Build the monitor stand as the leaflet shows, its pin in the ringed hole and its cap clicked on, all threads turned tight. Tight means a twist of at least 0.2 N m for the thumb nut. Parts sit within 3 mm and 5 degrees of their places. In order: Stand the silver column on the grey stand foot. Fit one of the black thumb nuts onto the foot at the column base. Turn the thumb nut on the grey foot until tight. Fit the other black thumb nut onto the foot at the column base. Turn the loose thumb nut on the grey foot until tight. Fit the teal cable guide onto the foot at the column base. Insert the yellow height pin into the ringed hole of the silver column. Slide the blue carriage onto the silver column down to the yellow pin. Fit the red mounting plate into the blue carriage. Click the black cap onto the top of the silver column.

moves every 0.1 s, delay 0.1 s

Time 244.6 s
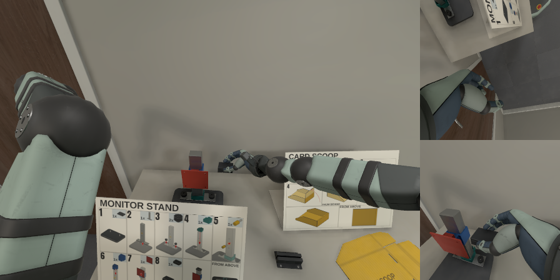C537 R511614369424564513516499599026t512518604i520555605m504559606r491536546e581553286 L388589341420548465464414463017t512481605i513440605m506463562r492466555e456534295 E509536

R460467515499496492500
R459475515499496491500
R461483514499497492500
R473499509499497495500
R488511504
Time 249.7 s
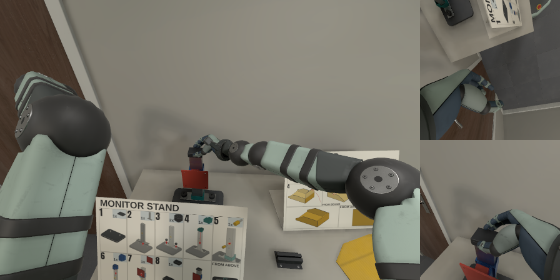C537 R487607377422561514511491599026t511518604i519555605m505559606r491536546e563556292 L388589341420549465464414463017t512481605i513440605m506463562r492466555e457534295 E509536

R501503499
R500506498
R500508498
R498510498499500500500
R497512499
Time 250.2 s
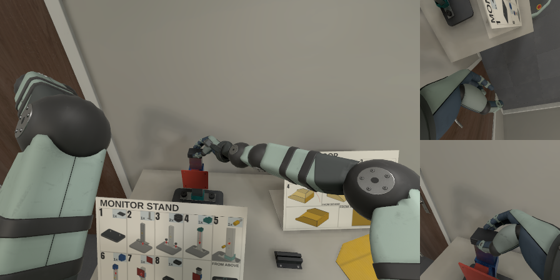C537 R486609378421560515511490599026t513517604i519555605m505558606r491536546e562558293 L388589341420549465464414463017t512481605i513440605m506463562r492466555e456534296 E509536

R496514499
R496514498t500528491
Rt502529490m500484493
R496514499
hold
hold
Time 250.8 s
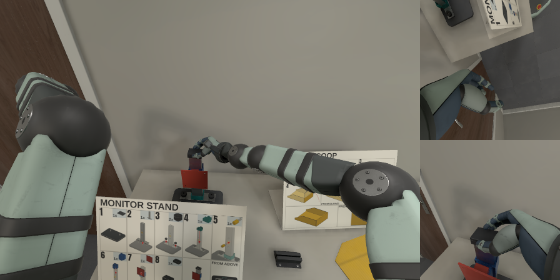C537 R486609379421559515511490599027t514517604i520555605m506558605r491536546e561559295 L388589341420548465465414462017t512481605i513440605m506463562r492466555e456535297 E509536

hold
R497508498
R498504498
R499500498
R500496498
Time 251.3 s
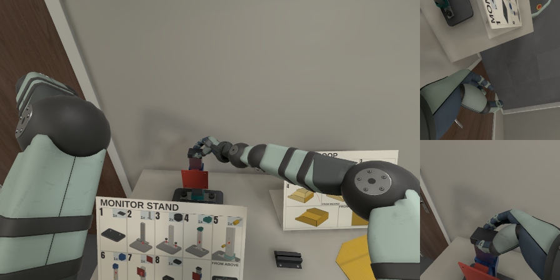C537 R487609378421560514511491599027t514517604i520555605m506558605r491536546e562558294 L388589341420548465464414463017t512481605i513440605m506463562r492466555e456535296 E509536

R500496498
hold
hold
Rt501515496i499494498m499491497
Rt501500500i501500500m500499500
Rt500499500i500501500m501500500
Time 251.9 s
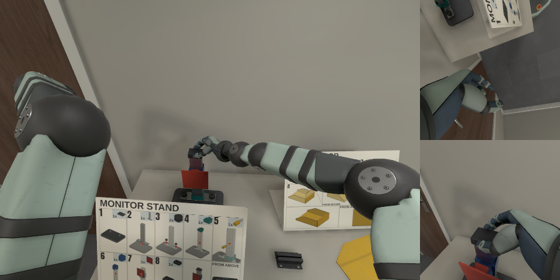C537 R487608377422561513511492599027t513517604i519555605m506559606r491536546e562557292 L388589341420549465464414463017t512481605i513440605m506463562r492466555e456534295 E509536

Rm501500500
Rt501500500i500502500m500500499
Rt501499500i500502500m500501499
Rt501496500i500506500m500505499
Rt500493500i500510500m499509499r500499504
Rt500492500i500512501m499510500r501498506
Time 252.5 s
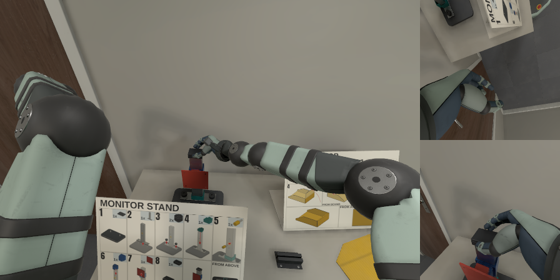C537 R487608377422561514511492599033t513514604i519558605m506562605r491536546e562557292 L388589341420549465464414463017t512481605i513440605m506463562r492466555e457534295 E509536

Rt500495500m499506500r501498506
Rt500498500r500499505
Ri500502500
R505496498r500500502
R512491496
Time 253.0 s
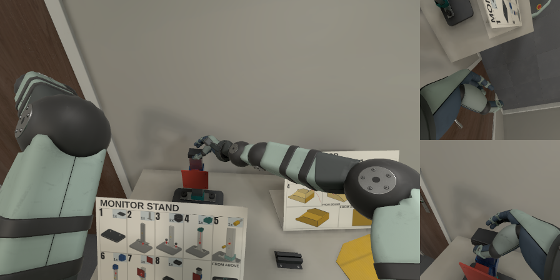C537 R487608377422561514511492599050t513508604i519570606m505571605r491534554e562557292 L388589341420549465464414463017t512481605i513440605m506463562r492466555e457534295 E509536

R516486493r500500501
R516482490r500500501
R513477486
R510473480e517482488
R506469476
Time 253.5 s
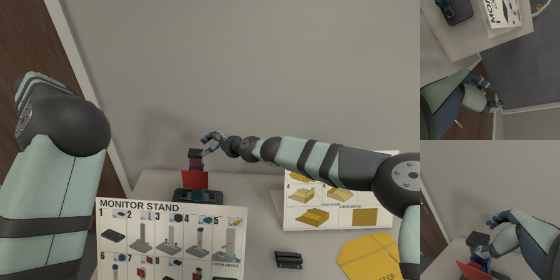C537 R493600374422561514511491599051t513508604i520571606m505571605r491534555e569550288 L388589341420548465464414463017t512481605i513440605m506463562r492466555e456534295 E509536

R503467473
R501471475
R501479480
R501487488
hold
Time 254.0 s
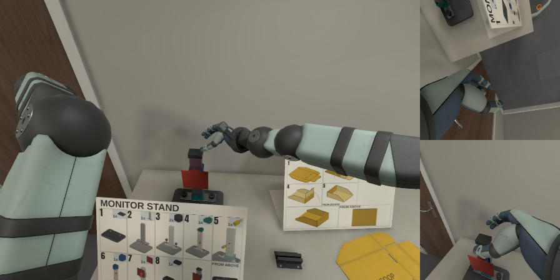C537 R495586362422561514511491599051t513508604i520571606m505571605r492534556e576539280 L388590341420549465464414463017t512481605i513440605m506463562r492466555e456534296 E509536

hold
hold
R500499498
hold
hold
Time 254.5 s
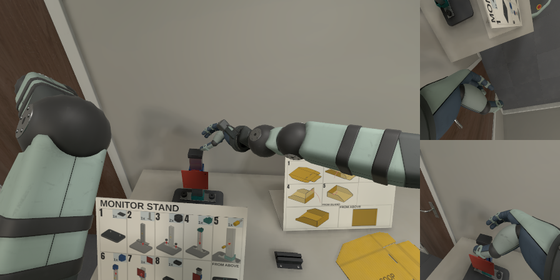C537 R495585361422561514511492599051t513508604i520571606m505571605r492534556e576538279 L388590341420548465464414463017t512481605i513440605m506463562r492466555e456534295 E509536

R501499498
R501499498
hold
hold
hold
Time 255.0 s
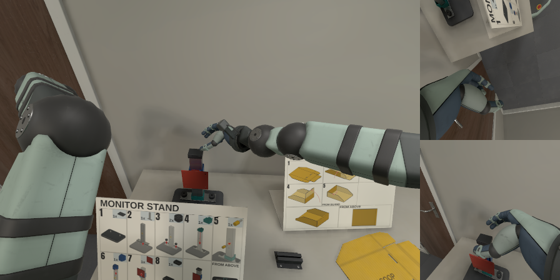C537 R495585361422561514511492599051t513508604i520571606m505571605r492534556e576538279 L388590341420548465464414463017t512481605i513440605m506463562r492466555e456534295 E509536

hold
hold
hold
hold
hold
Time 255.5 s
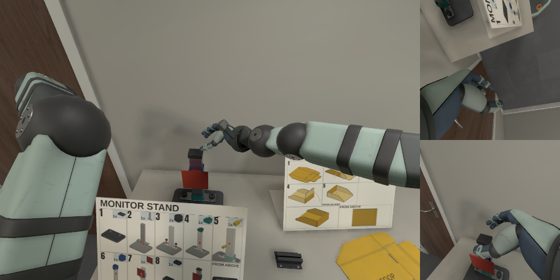C537 R495585361422561514511492599051t513508604i520571606m505571605r492534556e576538279 L388590341420549465464414463017t512481605i513440605m506463562r492466555e456534295 E509536

done
